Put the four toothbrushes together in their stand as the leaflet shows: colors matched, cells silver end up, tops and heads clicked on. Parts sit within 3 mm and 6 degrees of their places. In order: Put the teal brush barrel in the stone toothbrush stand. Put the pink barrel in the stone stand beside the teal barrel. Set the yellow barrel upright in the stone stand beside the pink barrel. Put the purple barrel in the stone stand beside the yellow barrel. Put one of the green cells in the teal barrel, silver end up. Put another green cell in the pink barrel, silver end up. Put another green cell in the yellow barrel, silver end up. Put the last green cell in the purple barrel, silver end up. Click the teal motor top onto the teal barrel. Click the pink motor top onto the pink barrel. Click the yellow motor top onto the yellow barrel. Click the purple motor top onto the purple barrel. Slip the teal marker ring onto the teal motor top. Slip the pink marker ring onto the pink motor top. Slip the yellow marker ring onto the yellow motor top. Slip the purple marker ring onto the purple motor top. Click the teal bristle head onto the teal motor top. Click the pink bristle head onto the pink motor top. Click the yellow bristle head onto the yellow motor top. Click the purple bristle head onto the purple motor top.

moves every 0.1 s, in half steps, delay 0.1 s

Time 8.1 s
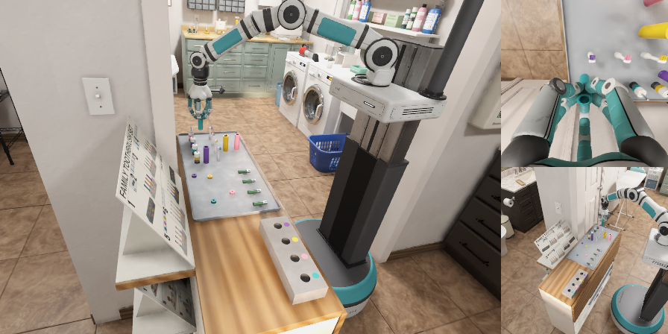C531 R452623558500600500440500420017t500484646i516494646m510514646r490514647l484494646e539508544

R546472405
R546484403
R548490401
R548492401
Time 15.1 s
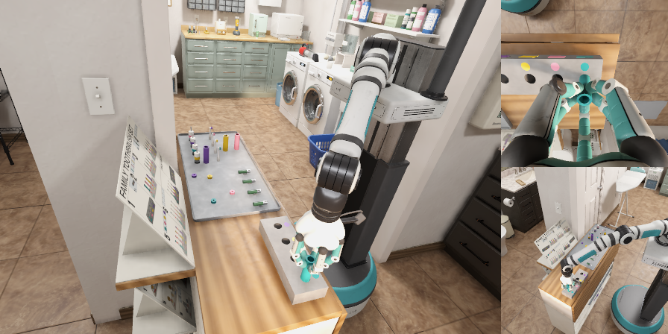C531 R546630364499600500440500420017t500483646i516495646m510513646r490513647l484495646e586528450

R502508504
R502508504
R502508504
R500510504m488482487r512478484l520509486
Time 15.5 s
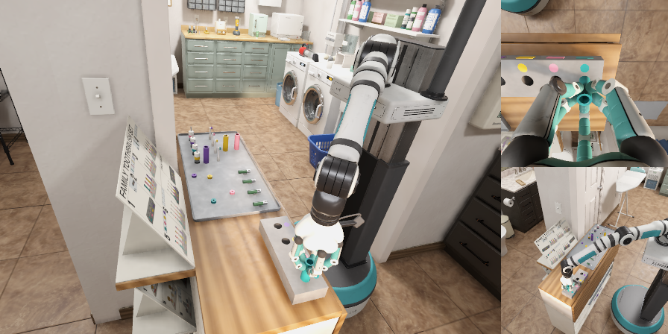C531 R546632364499600500440500420017t500483646i516495646m510513646r490513647l484495646e586530450

R500508502
R502508504
R502508504
R502506504
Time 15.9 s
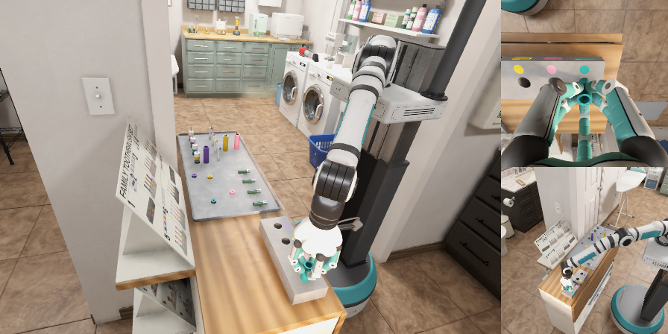C531 R546635364499600500440500420017t500484646i516495646m510513646r490513647l484495646e586533450

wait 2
Rt500508496i489504494m494490494r506488493l511505494
Rt500499500i499500500m500499500r500499500l501500500
Ri501500500m500501500r500501500l499500500
Rm500501500
Rt500500499i501500499m500501499r500500499l500500499
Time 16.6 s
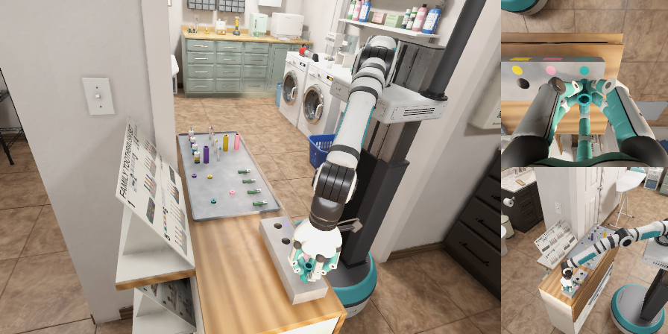C531 R546635363499600500440500420021t500482647i518494647m511515647r489515647l482494647e586534450

Rt500499499m501501499r499500499l499500499
Rt500495500i505499500m503504500r497504500l496499500
Rt500490500i509497500m506507500r494508500l491497500
Rt500492500i508497500m505506500l492498500
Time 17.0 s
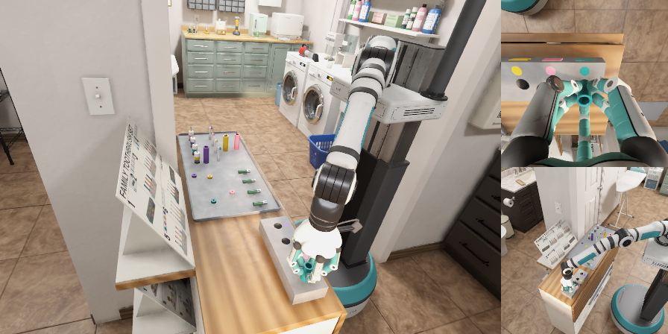C531 R546636363499600500440500420026t500479646i520494646m512517646r488517647l480493646e586534450

Rt500496500i504498500r497504500l495499500
hold
hold
R502494504
R502490504
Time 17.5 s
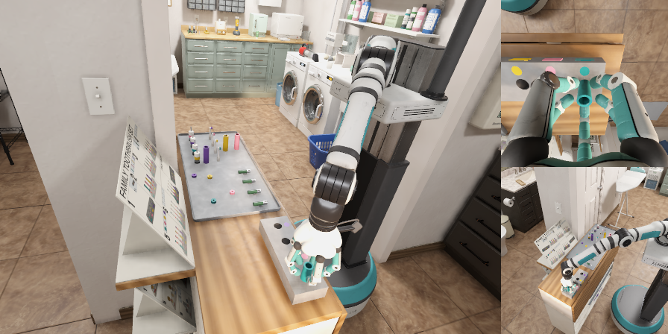C531 R546636363499600500440500420039t500473646i526491646m516522646r484522647l474492646e586534450

R500472506
R499446512
R494436530500502500500
R488452561500504500500
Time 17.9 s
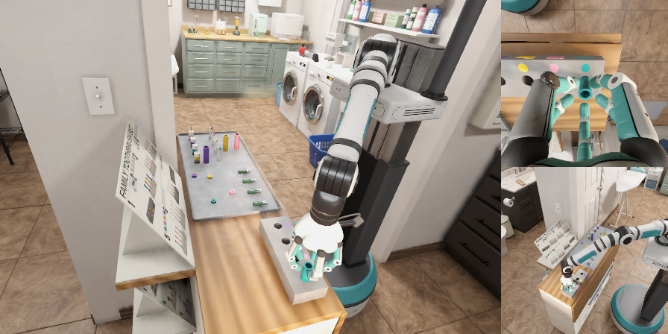C531 R546630364499600500440500420039t500473646i526491646m516522646r484522647l474492646e586527450

R481468581500504500500
R478480596500506500500
R476492604500506500500
R474496606502506498500
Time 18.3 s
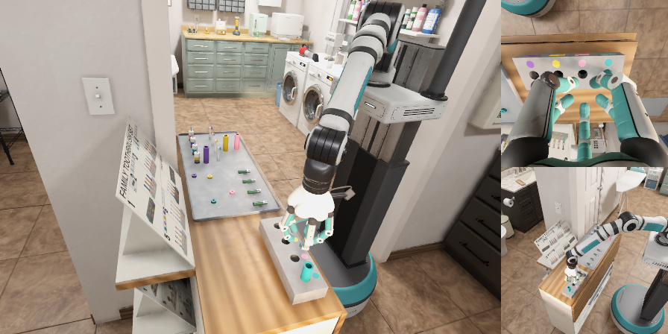C531 R541622380499600500437499422039t500473646i526491646m516522646r484522647l474492646e583505457

R474496606502508498500
R474498606500508500500
R474498606500508500500
R474496606502508500500
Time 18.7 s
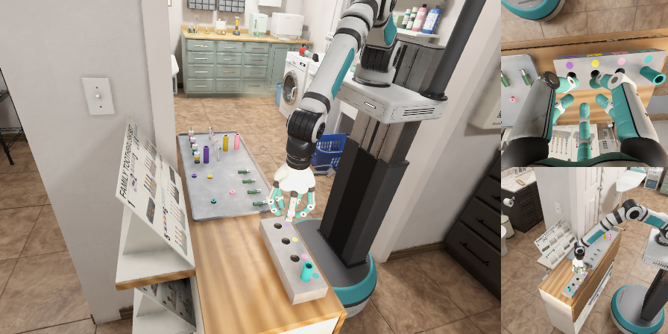C531 R534622406500600499433499426039t500473646i526491646m516522646r484522647l474492646e578489470

R474496606502510500500
R474498606502510500500
R474498606502510500500
R474496604500510500500
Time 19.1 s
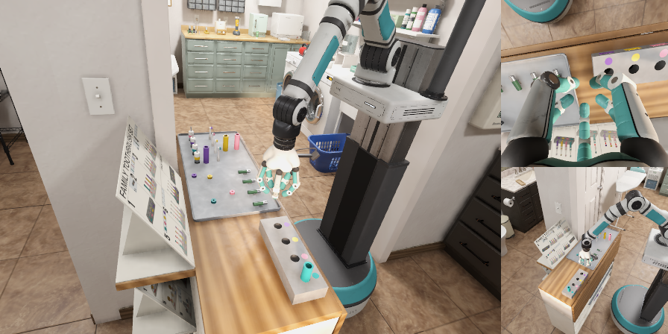C531 R528622426500600500428500430039t500473646i526491646m516522646r484522647l474492646e574484477

R474496606500510500500
R474498606502510500500
R474498606502508500500
R474498606500510500500
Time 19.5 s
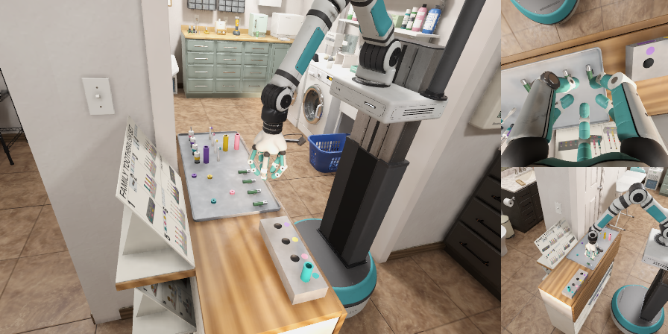C531 R522622449500600500423500436039t500473646i526491646m516522646r484522647l474492646e570478488

R474498606500510502500
R476498606502510502500
R474496604502510500500
R474498604500510500500
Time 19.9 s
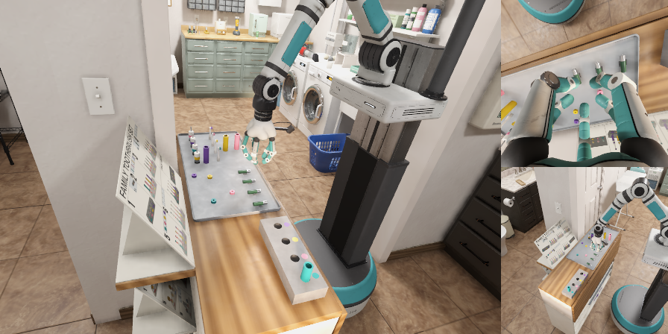C531 R515622472500600500419500442039t500473646i526491646m516522646r484522647l474492646e566475500

R474498606500508500500
R474498606502508500500
R474498606502510500500
R474498604500508500500
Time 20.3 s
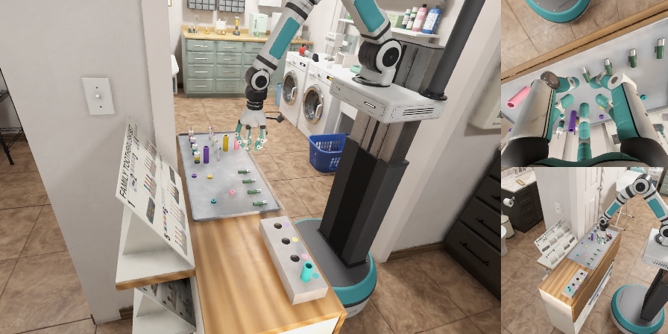C531 R509622495500600500415500448039t500473646i526491646m516522646r484522647l474492646e562474512

R474498604500508502500
R474498606502508502500
R474498606502506500500
R474498604502506500500
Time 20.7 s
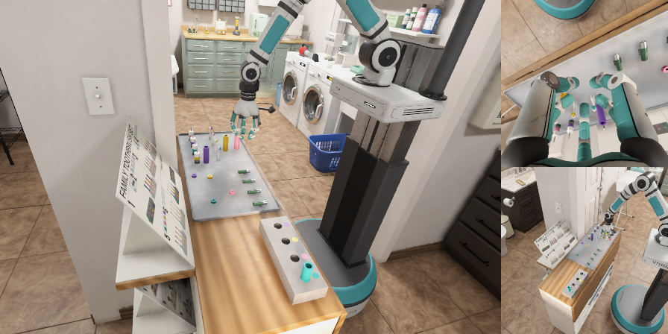C531 R501622520500600500411500454039t500473646i526491646m516522646r484522647l474492646e558475527

R476504598502506500500
R483520579
R487530555500504500500
R495526524
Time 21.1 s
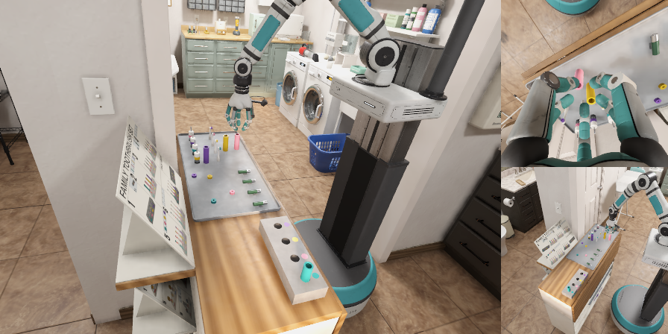C531 R497624538500600500410500456039t500473646i526491646m516522646r484522647l474492646e555478535

R500514506
R502504500
hold
hold
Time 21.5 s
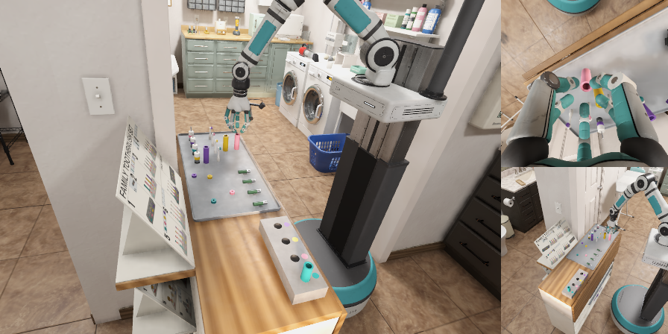C531 R496628542500600500409500458039t500473646i526491646m516522646r484522647l474492646e553481537

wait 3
R502498498
R502500496
hold
hold
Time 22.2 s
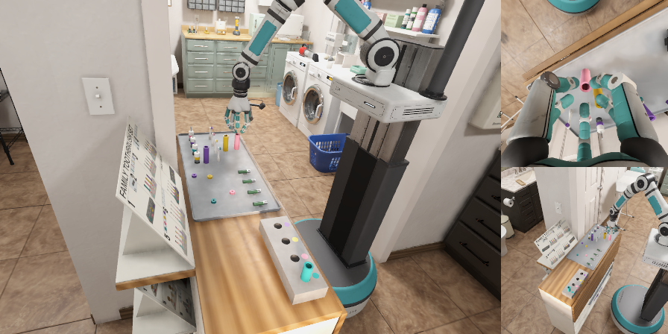C531 R496628541500600500409500458039t500473646i526491646m516522646r484522647l474492646e553481536

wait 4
R502502500
R502510498
R504528498
R504542498
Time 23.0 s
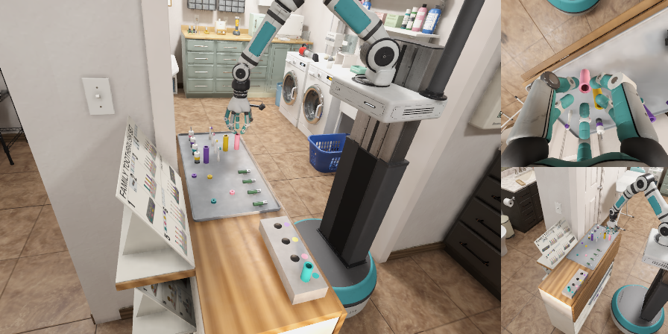C531 R496629541500600500409500458039t500473646i526491646m516522646r484522647l474492646e552482536

R502534498
R502518500
hold
hold
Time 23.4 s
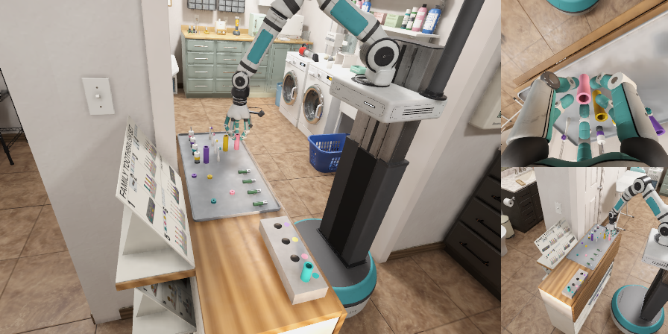C531 R496637540501600500409501458039t500473646i526491646m516522646r484522647l474492646e549487536

hold
hold
Rt500501501r501498500l501500501
Rt500504501i496501501m498497501r503496500l504501501
Rt500505500r503496500l504501500
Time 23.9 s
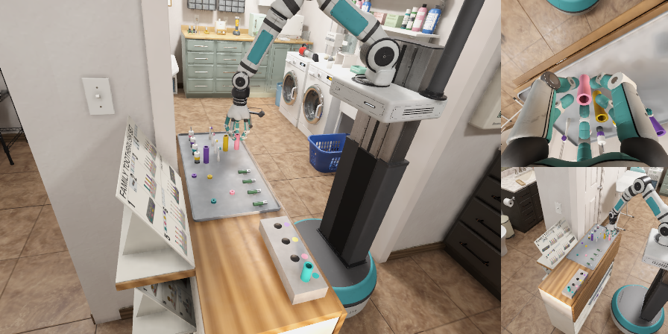C531 R496636540500600500409500458038t500473647i526491646m516522646r484522647l474492647e549487536

Rt500506499i496502500m497496500r503496499l506502499
Rt500506500i494502500m496495500r503496500l506502500
Rt500505500i494502500m496495500r503496500
Rt500505500m497496500r503496500l505501500
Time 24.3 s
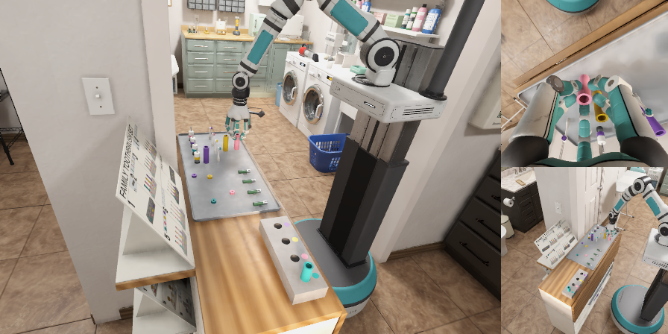C531 R496636540500600500409500458026t500480647i520493647m513518647r487517647l480494647e549487536

Rt500506500i494502500m496495500r503496500l506502500
Rt500501499i494502499m496495499r500500499l506502499
R502500500t500504498i495502497m497495497r503495497l505501497
Rt500510494i487504492m492488492r509487492l513504492
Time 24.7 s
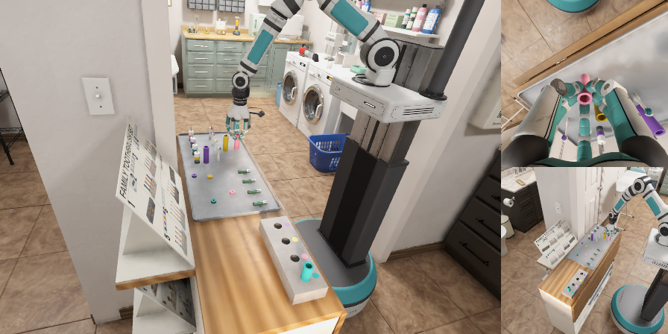C531 R496636540500600500409500458021t500482648i516495648m511515648r488516647l483495648e549487536

Rt500513493i484505489m490486489r511484490l517505489
Ri484505490
R502492500i485505491r510487491
R502484496m490488491
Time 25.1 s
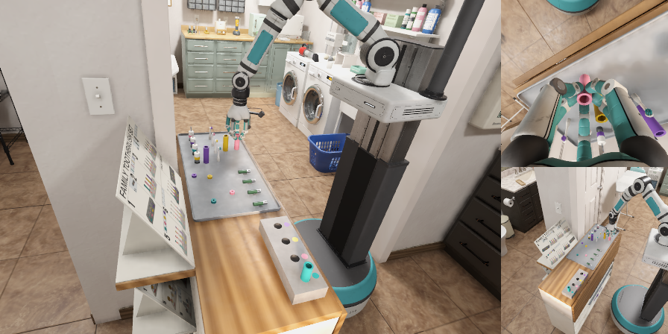C531 R496637540500600500409500458018t500484647i515495646m510514646r489514646l484495647e549487536

R509474475500498502500
R517468449500496500500
R523474422500494500500
R528484404500494500500
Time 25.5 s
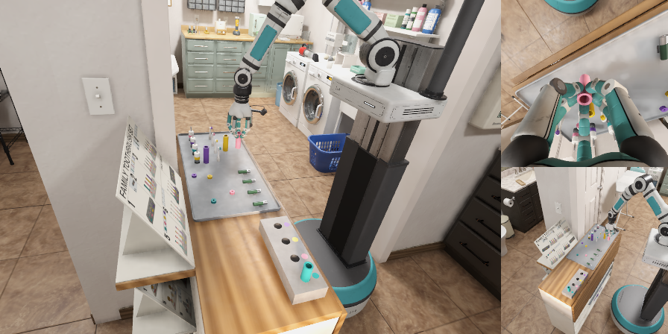C531 R499631530500600500411500455018t500484647i516495646m510514646r489514646l484495647e553481530

R528490396500494500500
R528490396500492500500i484505490m489487490r511486490l517505489
R530492398498490500500i485504491m490488491r511487491l516505490
R530492398498490500500
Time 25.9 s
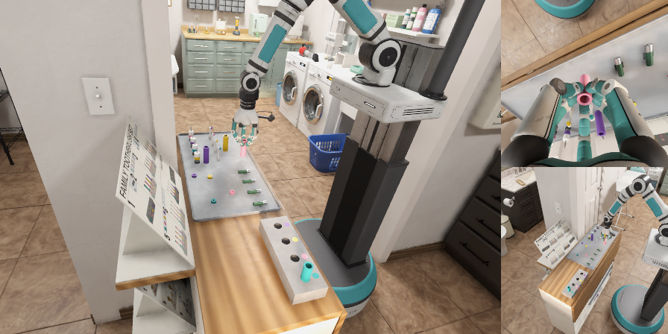C531 R504629510500600501413500451018t500484647i516495646m510514646r489514646l484495646e555479520

R530490398498492498500t500513493i483505490m488486490r512485490l518505490
R528490396498490498500t500512494i485504491m489488491r510487491l516505491
R528492398500490500500t500513493i483505490m488486490r512485490l518505490
R528492398500490500500t500511494i485504491m489488491r510487491l516504491
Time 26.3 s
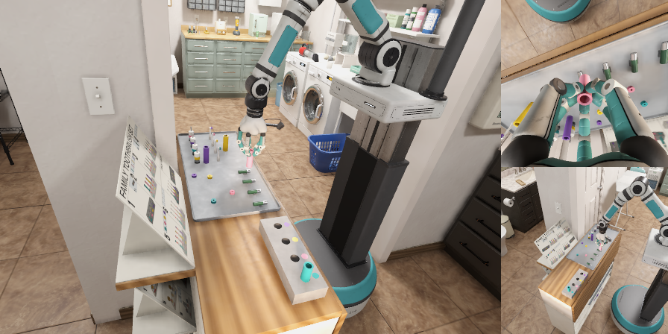C531 R511627486500600500417500444018t500484647i516495646m510514646r489515646l484495646e560478507

R528490398498490500500
R528490398498488500500t500513493i483505490m488486490r512485490l518505489
R530492400498488500500t500512493i485504491m489488491r511487491l516505490
R528492398498490500500t500513493i483505490m488486490r512485490l518505489
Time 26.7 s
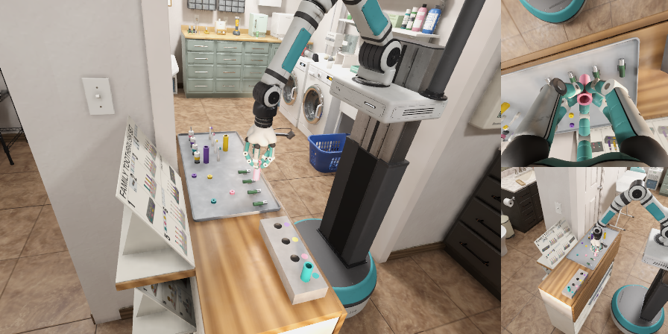C531 R518626463500600501422500438018t500484647i515495646m510514646r489515647l484495647e565478495

R528490400498490498500t500511494i485504492m489488492r511487491l516504491
R528490400498488498500m489488491
R528490398498488500500
R528490398498490500500i485504491
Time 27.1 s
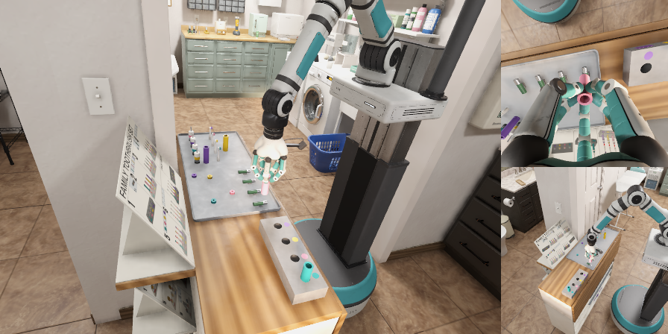C531 R524624440500600500427500431018t500484646i516495647m510514647r489515647l484495646e570481484

R530492400500490500500
R528492398500490500500t500512493i484504490m488487490r511486490l517505490
R528490398498490500500t500511494i485504492m489488491l516504491
R528490400498492500500
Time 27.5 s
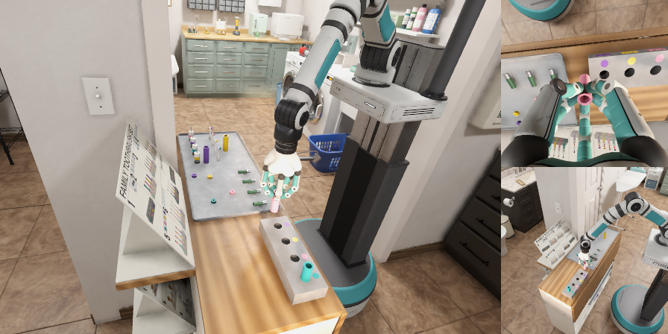C531 R531623417500600501433501426018t500484646i516495646m510514647r489515647l484495646e575486474

R528490400498492500500
R528490398498492500500
R528490398498492500500
R528494402498494500500
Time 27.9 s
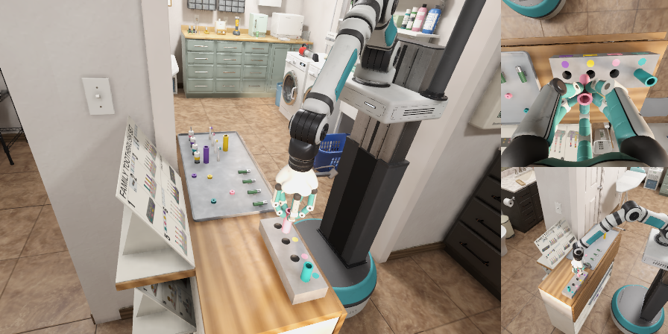C531 R537621394500600500438500422018t500484646i516495647m510514647r489515646l484495646e580495464

R523512422498496500500t500512493i484504490m488487490l517505490
R517526445498496500500t500511494i485504491m488488491r510487491l516504491
R508524473t500513493i482505489m487486489r512485489l518505489
R502514494t500511494i485504492m489488491r511487491l516504491
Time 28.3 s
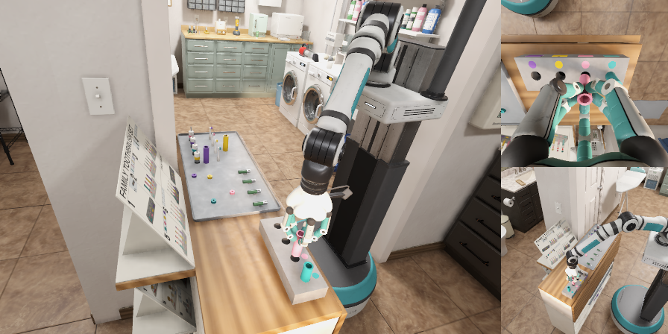C531 R542625378500600500440500420018t500484646i516495646m510514647r489515647l484495646e583508456

R500504504
hold
Ri485504491
R500498502
hold
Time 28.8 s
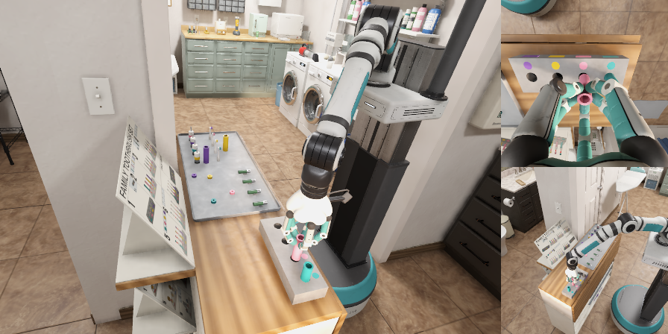C531 R542626378500600500440500420018t500484646i516495646m510514647r489515647l484495646e583510455

hold
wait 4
R502496506
hold
R500496504
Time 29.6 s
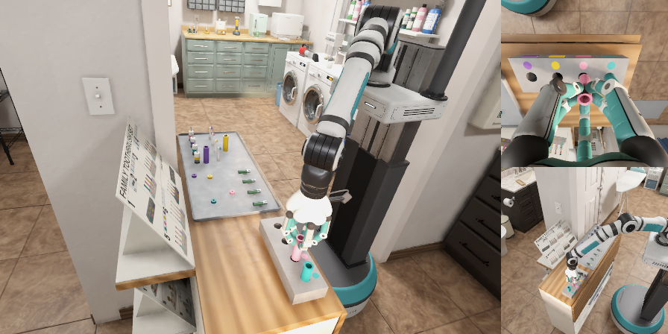C531 R542626378500600500440500420018t500484646i516495646m510514647r489515647l484495646e583509456

hold
hold
hold
R500502504
R498506504
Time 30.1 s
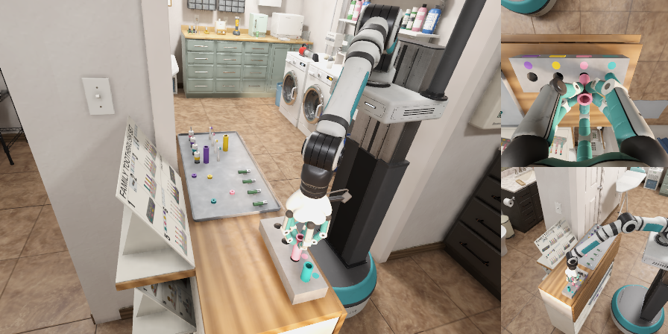C531 R542627378500600500440500420018t500484646i516495646m510514647r489515647l484495646e583510456

R498506504
R500506504
R502508504
R502510504
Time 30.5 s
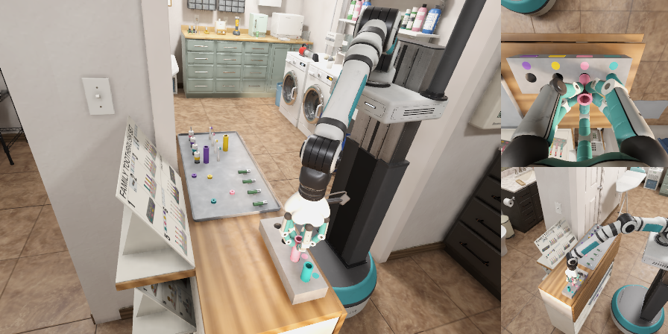C531 R542628378500600500440500420018t500484646i516495646m510514647r489515647l484495646e582511455

R502510504
R502508502
R500508502
R500508504
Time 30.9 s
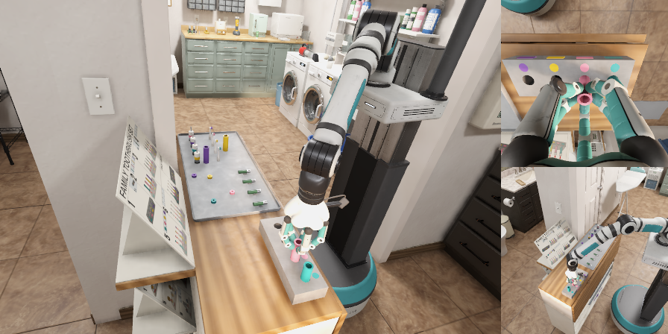C531 R542631378500600500440500420018t500484646i516495646m510514647r489515647l484495646e582513455

R500508504
R502508502
R502510502
R502510502500500500500
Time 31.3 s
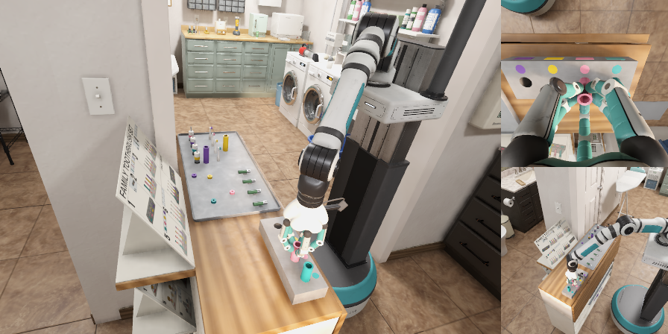C531 R542633378500600500440500420018t500484646i516495646m510514647r489515647l484495646e582514454

R500508504i485503492m488488491l516505491
hold
Rt500513493i483504490m487486489r512485489l518505489
Rt500514492i481505489m485484487r513483487l520506487
Rt500516491i479506487m484483486r515481486l522506486
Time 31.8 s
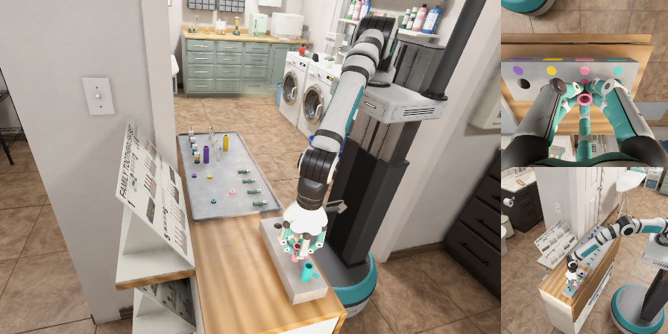C531 R542635378500600500440500420018t500484646i516495646m510514646r489514646l484495646e582516454

R500498502
hold
hold
R502498504
hold
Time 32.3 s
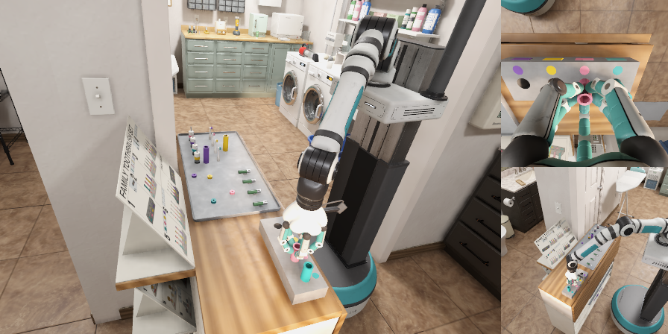C531 R542635378500600500440500420018t500484646i516495646m510514646r489514646l484495646e582516454

R500498502
hold
hold
Rt500515492i480505488m485484487r514483487l520507487
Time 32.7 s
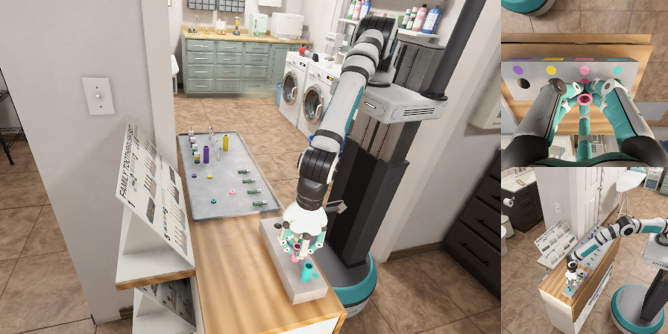C531 R542635378500600500440500420018t500484646i516495646m510514646r489514646l484495646e582516454

Rt500507496i490502495m492492494r507491494l510503494
Rt500499500i499500500m500499500r500499500l501500500
Ri501500500m500501500r500501500l499500500
Rm500501500r500501500
R502498504t500500499i501500499m500501499r500501499l500500499
Rt500499499i501500499m500501499r499501499l499500499
Rt500495499i505498499m503504499r497504499l495498499
Rt500490500i509497500m505508500r495508500l491497500
Rt500492500i507498500m504506500r496506500l493498500
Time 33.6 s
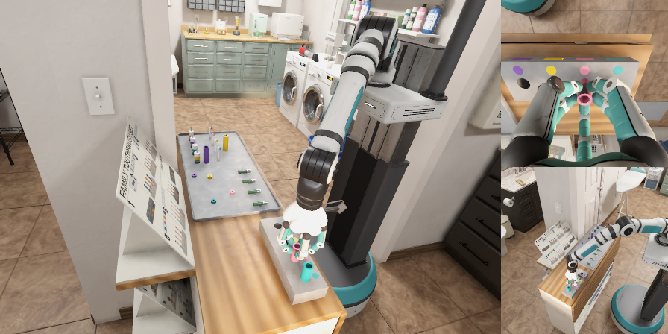C531 R542635378500600500440500420024t500480646i519494646m512516646r488517646l481494646e582516454

Rt500496501r498503501l496499501
hold
hold
R500496502i500500501
R500492504
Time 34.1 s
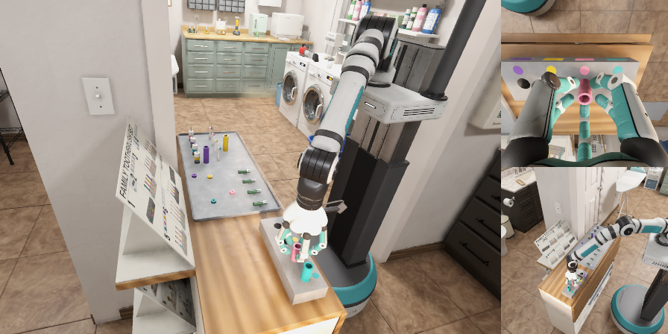C531 R541635378500600500440500420038t500473647i526492646m516522646r484522647l475492647e582516454

R501470510
R499442516
R488436541
R476452576500502500500
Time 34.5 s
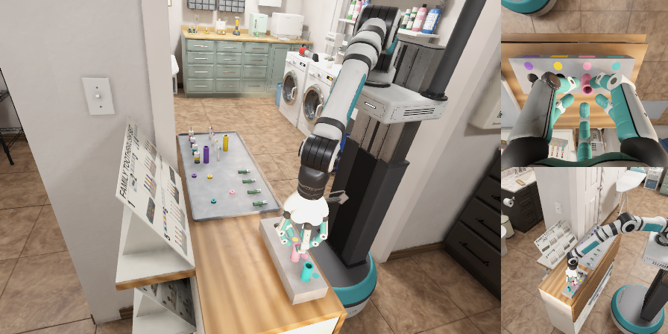C531 R541627381500600500440500420038t500473647i526492647m516522646r484522647l475492647e582510456

R468472598
R464488604502502500500
R464496604502502500500
R464498604500502500500
